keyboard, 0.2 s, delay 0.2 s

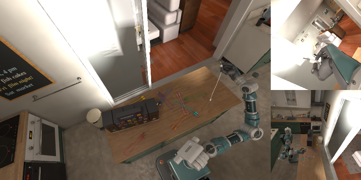R 511 751 616, -89 -5 45, 45 0 89, 2, tips 18 34 106, 18 57 108, 6 46 62, -10 43 56, -22 42 51. Base. Camera 2213, -12 84 53, 99 14 0

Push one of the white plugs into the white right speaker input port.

> x2 B -12 45 1.0
